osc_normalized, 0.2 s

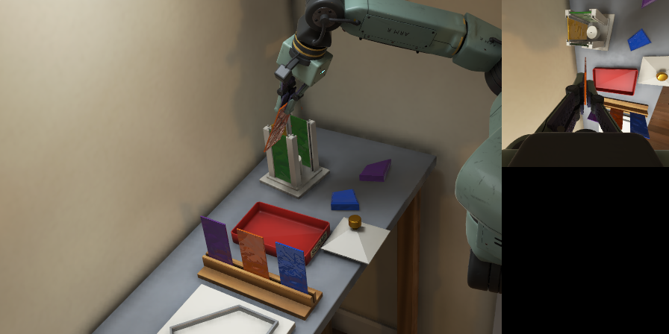R 744 -37 274, 40 10 -91, -90 -17 -41, 2. Base. Camera -152 734 988, 65 -48 -59, -66 -74 -12

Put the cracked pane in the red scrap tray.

[-0.096, 0.154, -0.202, 0.043, -0.209, 0.044, 1.00, 0.000, 0.000, 0.000]
